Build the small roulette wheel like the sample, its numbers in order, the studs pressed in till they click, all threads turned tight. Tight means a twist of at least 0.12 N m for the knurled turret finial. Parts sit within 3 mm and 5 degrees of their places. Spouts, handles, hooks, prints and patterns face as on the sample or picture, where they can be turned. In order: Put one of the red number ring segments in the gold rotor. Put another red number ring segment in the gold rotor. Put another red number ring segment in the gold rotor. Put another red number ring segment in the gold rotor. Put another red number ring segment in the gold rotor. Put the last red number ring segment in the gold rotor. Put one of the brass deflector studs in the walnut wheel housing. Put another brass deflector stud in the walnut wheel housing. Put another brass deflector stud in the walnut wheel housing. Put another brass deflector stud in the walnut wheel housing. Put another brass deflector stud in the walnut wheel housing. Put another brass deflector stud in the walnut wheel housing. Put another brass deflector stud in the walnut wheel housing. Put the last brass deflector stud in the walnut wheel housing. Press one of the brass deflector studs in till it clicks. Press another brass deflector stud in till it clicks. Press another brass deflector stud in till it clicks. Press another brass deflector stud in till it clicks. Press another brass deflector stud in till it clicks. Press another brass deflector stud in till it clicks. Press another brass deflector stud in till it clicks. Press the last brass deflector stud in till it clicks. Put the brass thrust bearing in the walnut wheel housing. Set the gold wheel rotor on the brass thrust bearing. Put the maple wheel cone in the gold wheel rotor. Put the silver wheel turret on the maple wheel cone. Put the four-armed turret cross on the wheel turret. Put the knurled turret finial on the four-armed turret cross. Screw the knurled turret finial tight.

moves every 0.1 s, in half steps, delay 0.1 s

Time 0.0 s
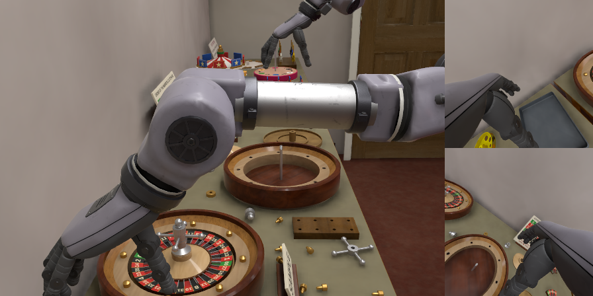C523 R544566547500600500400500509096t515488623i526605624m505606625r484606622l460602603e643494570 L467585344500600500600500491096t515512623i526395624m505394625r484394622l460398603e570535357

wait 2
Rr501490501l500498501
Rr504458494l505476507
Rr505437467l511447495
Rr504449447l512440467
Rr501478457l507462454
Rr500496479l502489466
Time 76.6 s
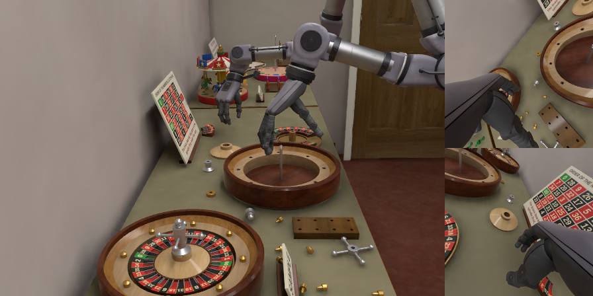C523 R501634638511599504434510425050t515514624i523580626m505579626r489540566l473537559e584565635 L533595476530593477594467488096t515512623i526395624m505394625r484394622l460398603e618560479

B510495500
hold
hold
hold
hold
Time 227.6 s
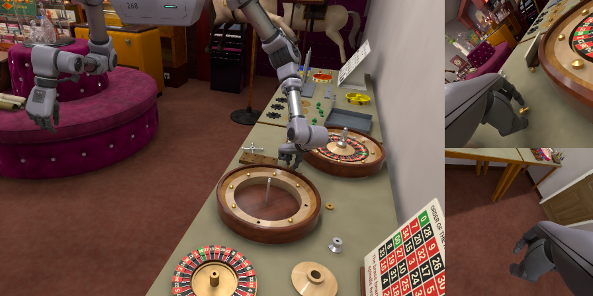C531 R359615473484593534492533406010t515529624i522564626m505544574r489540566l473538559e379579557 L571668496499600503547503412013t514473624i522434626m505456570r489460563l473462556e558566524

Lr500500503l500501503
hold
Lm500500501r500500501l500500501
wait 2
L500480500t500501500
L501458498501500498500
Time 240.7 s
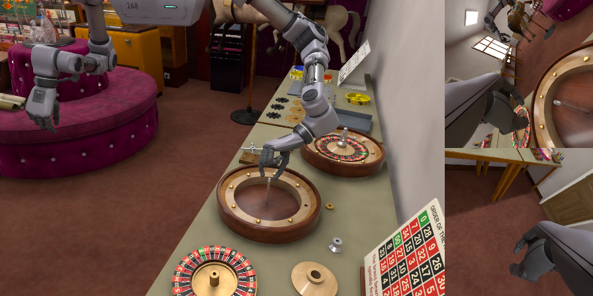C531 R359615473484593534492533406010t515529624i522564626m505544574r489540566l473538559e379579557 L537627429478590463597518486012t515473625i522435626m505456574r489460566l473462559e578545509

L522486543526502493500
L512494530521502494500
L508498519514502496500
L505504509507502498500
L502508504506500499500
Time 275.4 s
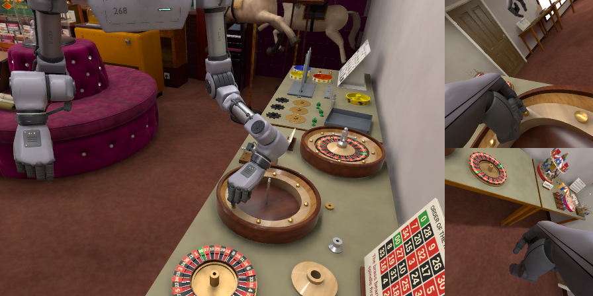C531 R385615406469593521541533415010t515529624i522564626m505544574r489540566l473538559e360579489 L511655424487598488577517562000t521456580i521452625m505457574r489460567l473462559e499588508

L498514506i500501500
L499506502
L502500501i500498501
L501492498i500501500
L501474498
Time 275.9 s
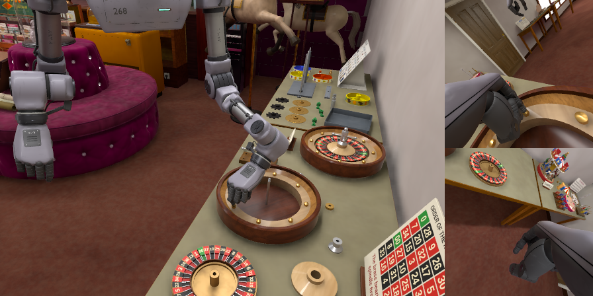C531 R385615406469593521541533415010t515529624i522564626m505544574r489540566l473538559e360579489 L511654424488599490577516562000t521456580i521451625m505457574r489460567l473462559e499588507

L500462503
L498470534
L497486567
L497496590
L497502590
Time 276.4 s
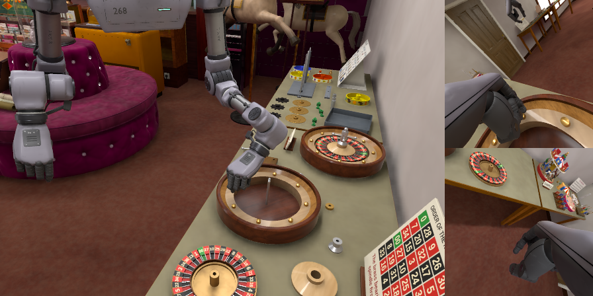C531 R385615406469593521541533415010t515529624i522564626m505544574r489540566l473538559e360579489 L511648436488599490577515562000t521456580i520453625m505457574r489460567l473462559e499587521

L498508573
L497514554
L499520530
L500524510
L501522498
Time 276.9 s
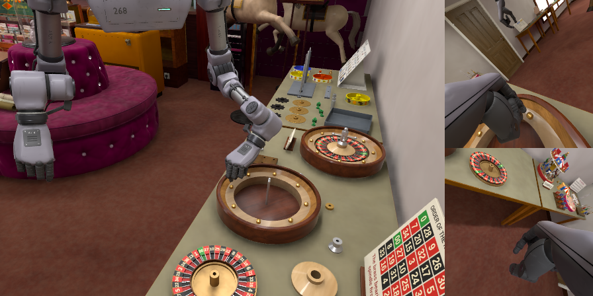C531 R385615406469593521541533415010t515529624i522564626m505544574r489540566l473538559e360579489 L510652448488599490577515562000t521456580i520453625m505457574r489460567l473462559e500585533

L501516498
L500514503
L497512503
L498514506
L498518509
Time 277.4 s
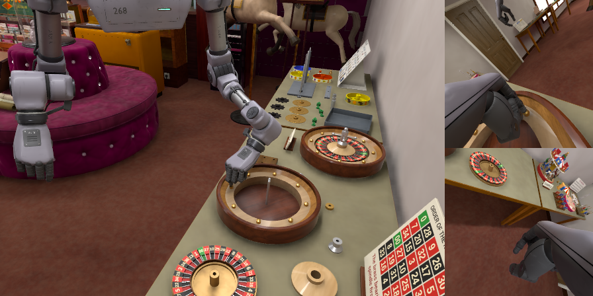C531 R385615406469593521541533415010t515529624i522564626m505544574r489540566l473538559e360579489 L510655448488599490577516562000t521456580i520453625m505457574r489460567l473462559e500585532

L499524514
L497528516
L496534520
L497538523
hold
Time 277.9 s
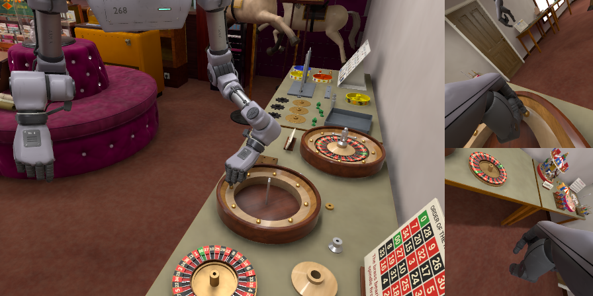C531 R385615406469593521541533415010t515529624i522564626m505544574r489540566l473538559e360579489 L510655448487598488577517562000t521456580i520454624m505457574r489460567l473462559e500584533

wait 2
L496534520
L498530519
L499524514i500499500
L498518509
L498512506
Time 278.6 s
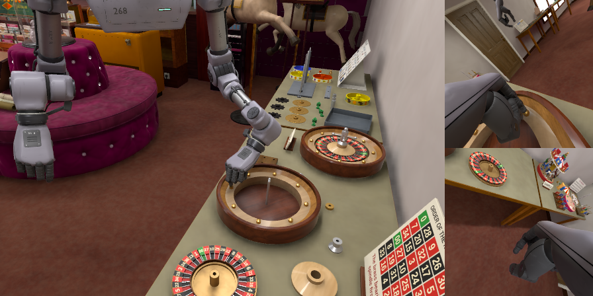C531 R385615406469593521541533415010t515529624i522564626m505544574r489540566l473538559e360579489 L510655448487599489577517562000t521456580i520452625m505457574r489460567l473462559e500585532

L500506503
L502500501i500501500
L501492498
L500474497i500503499
L503462503i500501500
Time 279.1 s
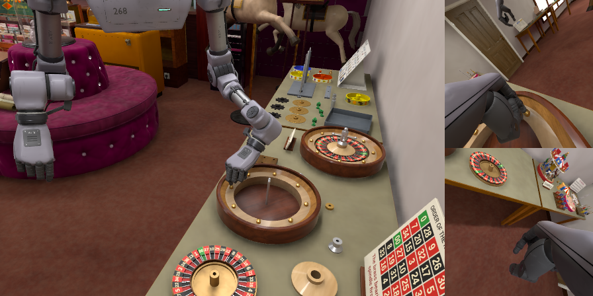C531 R385615406469593521541533415010t515529624i522564626m505544574r489540566l473538559e360579489 L510652448488599490577516562000t521456580i520453624m505457574r489460567l473462559e500585532

L524470527
L547486551
L562496566
L562500566
L551506554
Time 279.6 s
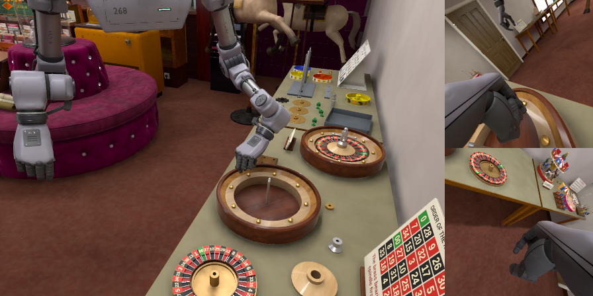C531 R385615406469593521541533415010t515529624i522564626m505544574r489540566l473538559e360579489 L522648460488599490577515562000t521456580i520454624m505457574r489460567l473462559e516576546

L538514541
L519522521
L505524507
L498522499
L500516500
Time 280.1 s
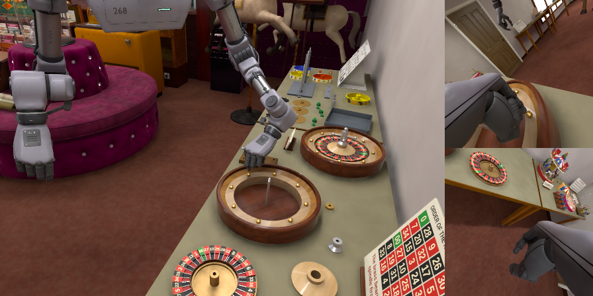C531 R385615406469593521541533415010t515529624i522564626m505544574r489540566l473538559e360579489 L527653466488599490577516562000t521456580i520454624m505457574r489460567l473462559e521574547

L500512500
L499512502
L499514504
L498518509
L498522512i500499500
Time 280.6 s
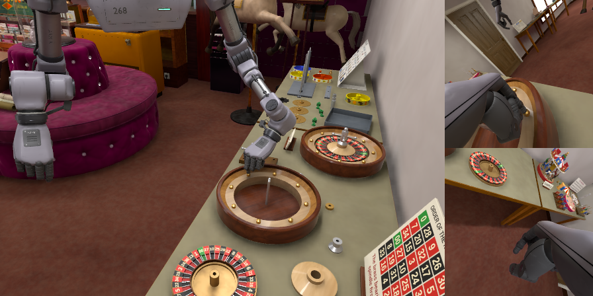C531 R385615406469593521541533415010t515529624i522564626m505544574r489540566l473538559e360579489 L526655466487599490577516562000t521456580i520453624m505457574r489460567l473462559e519574546

L499526514
L499530517i500498501
L499532520i500499500
hold
Li500499500
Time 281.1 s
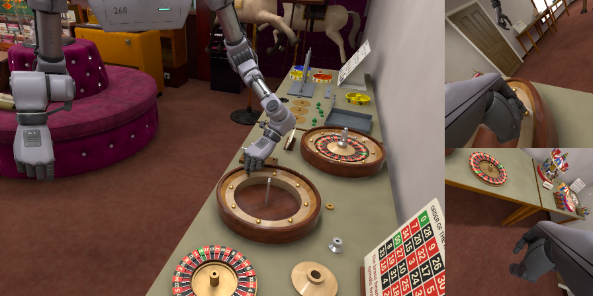C531 R386615406469593521541533415010t515529624i522564626m505544574r489540566l473538559e360579489 L526655466487598489577517561000t521456580i520453624m505457574r489460567l473462559e519574547

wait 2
L499528517
L500524516
L500520513
L500514510i500498501
L501508506
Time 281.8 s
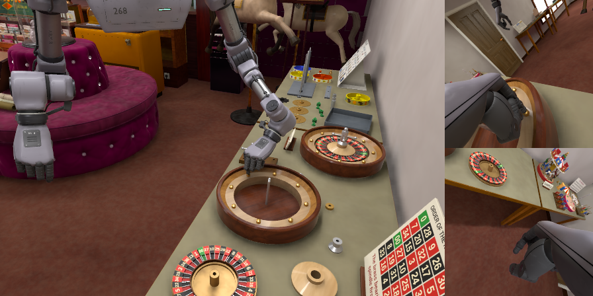C531 R385615406469593521541533415010t515529624i522564626m505544574r489540566l473538559e360579489 L526655466487599489577517562000t521456580i520453624m505457574r489460567l473462559e520574547

L502502504
L502498501i500499500
L501490498
L500472497
L506458499500498500500i500498501
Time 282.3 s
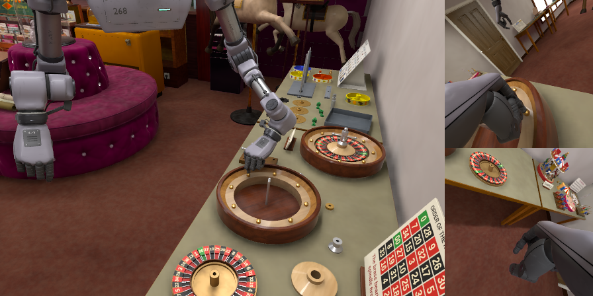C531 R385615406469593521541533415010t515529624i522564626m505544574r489540566l473538559e360579489 L527653466488599490577516562000t521456580i520454624m505457574r489460567l473462559e521573548

L533468504500486500500i500498501
L564488503500472500500
L586500505500464500500i500501500
L590502506500464500500i500501500
L579504505498470499500
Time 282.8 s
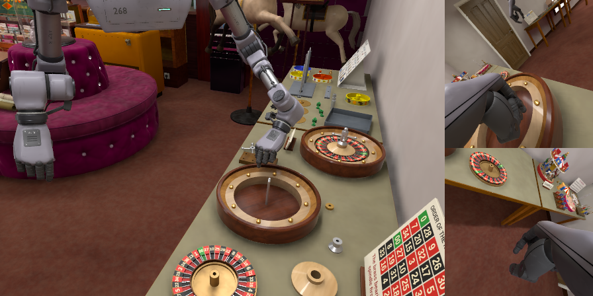C531 R385615406469593521541533415010t515529624i522564626m505544574r489540566l473538559e360579489 L541648466490599489563515576000t521456580i520453624m505457574r489460567l473462559e534564552

L557508503498476499500
L530518501500486500500
L507526501
L498526499
L497520500
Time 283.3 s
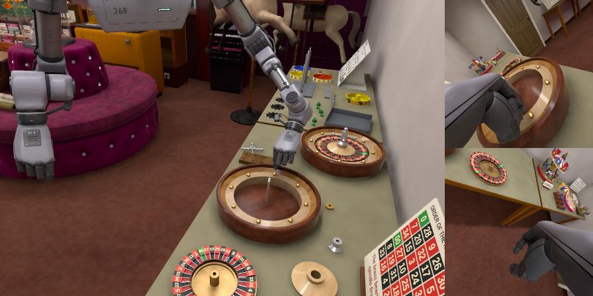C531 R385615406469593521541533415010t515529624i522564626m505544574r489540566l473538559e360579489 L551652467491599487551515584000t521456580i520453624m505457574r489460567l473462559e535564550

L500514503
L500512503
L499514504
L498518509
L497524513
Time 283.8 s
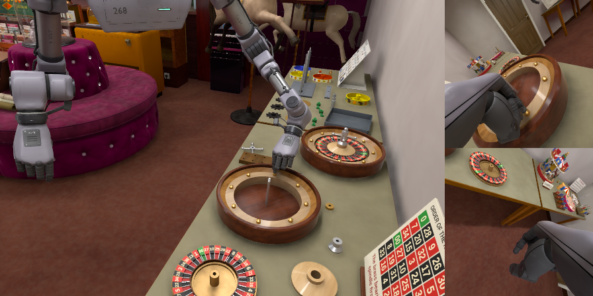C531 R385615406469593521541533415010t515529624i522564626m505544574r489540566l473538559e360579489 L551655467491599486551516584000t521456580i520452625m505457574r489460567l473462559e534566549

L495528516501498498500
L495532519
L494534521i500502499
L494536521
hold
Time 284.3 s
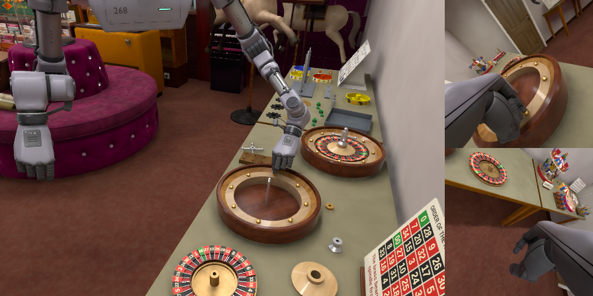C531 R386615406469593521541533415010t515529624i522564626m505544574r489540566l473538559e360579489 L551655467491598485551518584000t521456580i520452625m505457574r489460567l473462559e533566549

Li500501500
Li500499500
Li500501500
L495532519i500503499
L495528516i499506498
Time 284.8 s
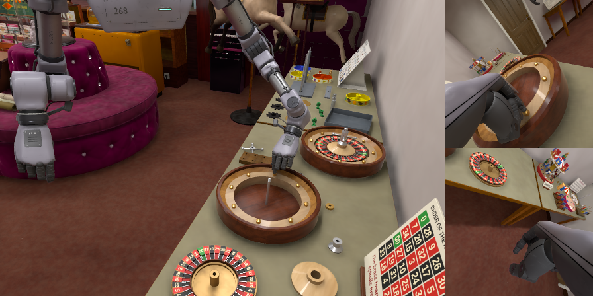C531 R386615406469593521541533415010t515529624i522564626m505544574r489540566l473538559e360579489 L551655467491598485551518584000t521456580i521451625m505457574r489460567l473462559e534565549

L496522512i500504498
L497516507
L499510507
L501502506i500503499
L503498503
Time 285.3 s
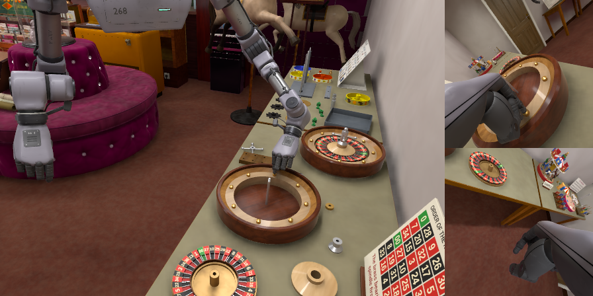C531 R385615406469593521541533415010t515529624i522564626m505544574r489540566l473538559e360579489 L551655467492599486551516585000t521456580i520453624m505457574r489460567l473462559e534566549

L503490500
L503472500i500501499
L501460498i500499500
L509470492500488500500
L518486484499476502500
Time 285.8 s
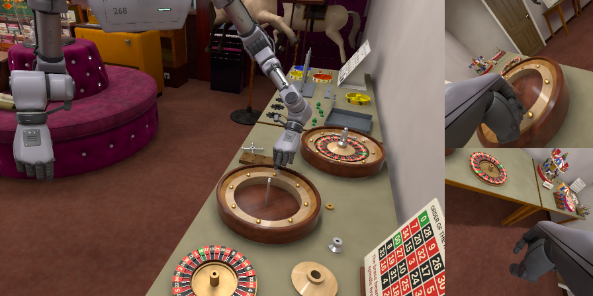C531 R385615406469593521541533415010t515529624i522564626m505544574r489540566l473538559e360579489 L552649467492599487550515585000t521456580i520456623m505457574r489460567l473462559e537561552

L525498476499468502500
L530500473500466500500
L531500471498464499500
L532500470498466499500
L531502471501466498500
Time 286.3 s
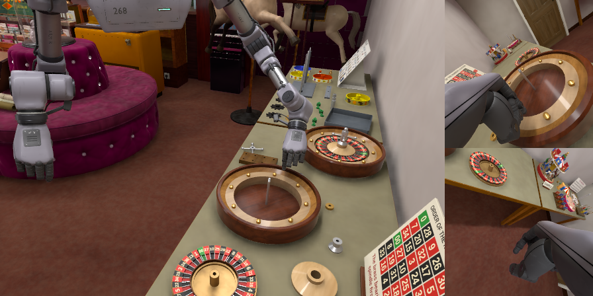C531 R385615406469593521541533415010t515529624i522564626m505544574r489540566l473538559e360579489 L559648460496599484523516596000t521456580i520456623m505457574r489460567l473462559e534564551

L532502470501464498500
L531502471500464500500
L529502474498468499500
L524506480500472497500
L514510486500478497500
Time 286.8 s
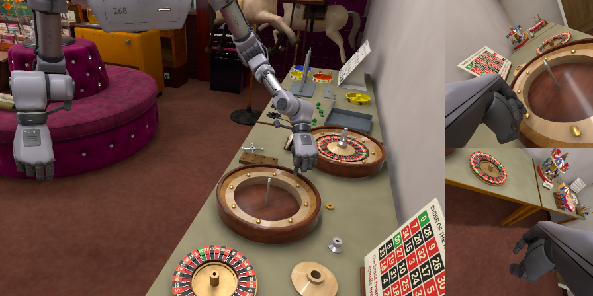C531 R385615406469593521541533415010t515529624i522564626m505544574r489540566l473538559e360579489 L567648453501599484493516598000t521456580i520456623m505457574r489460567l473462559e527571546

L508520493501488498500
L503526500
L500522500
L499518502
L499514502
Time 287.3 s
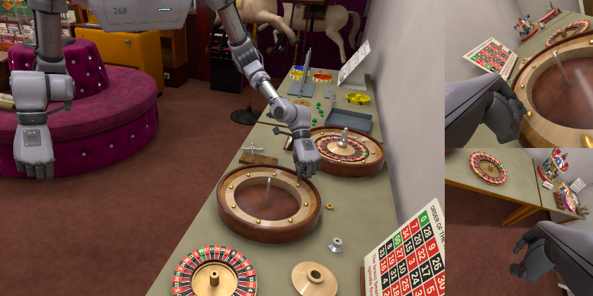C531 R385615406469593521541533415010t515529624i522564626m505544574r489540566l473538559e360579489 L569653451502599485485515598000t521456580i520456623m505457574r489460567l473462559e524574543

L499514504
L498516506
L494524513i500498501
L492532519i500499501
L490538522i500497501
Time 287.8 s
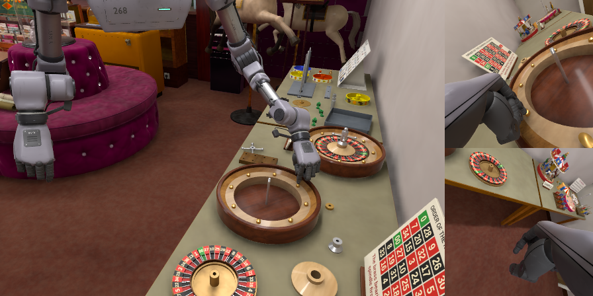C531 R385615406469593521541533415010t515529624i522564626m505544574r489540566l473538559e360579489 L569655451503599483485517597000t521457580i520456623m505457574r489460567l473462559e523575543

L489544527i500496502
L486550530i500495502
Li501493503
L487550528i500494502
Li500494502
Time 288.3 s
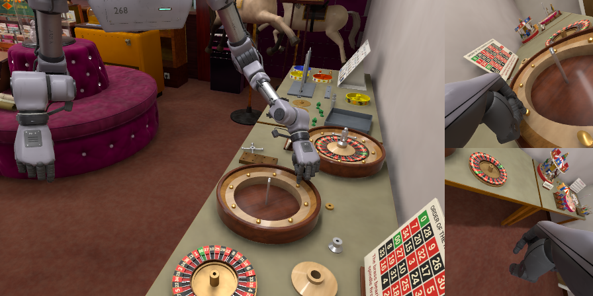C531 R386615406469593521541533415010t515529624i522564626m505544574r489540566l473538559e360579489 L569655452503598482485519597000t521456580i520455624m505457574r489460567l473462559e523574544

Li501494502
hold
L488546521
L489540517
L491532514i501493502
L494524508
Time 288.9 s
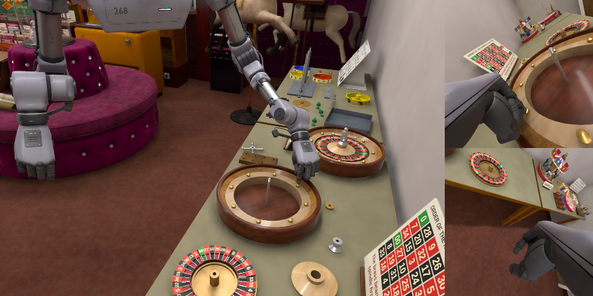C531 R386615406469593521541533415010t515529624i522564626m505544574r489540566l473538559e360579489 L569655452503598482485518597000t521456580i520454624m505457574r489460567l473462559e524574544

L496516505
L498510499
L500502497i501493502
L501492496
L501476496
